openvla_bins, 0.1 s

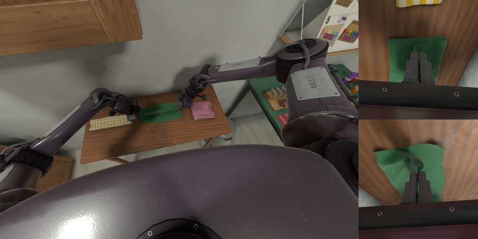R -2 -79 750, -44 44 78, 9 89 -45, 2. L -239 -34 726, 8 15 99, -20 -97 17, 2. Base. Head -12 63. Camera 1457, 0 -45 -89

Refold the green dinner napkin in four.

129 134 131 128 129 126 8 129 134 131 129 127 128 8 128 128 128 128 128
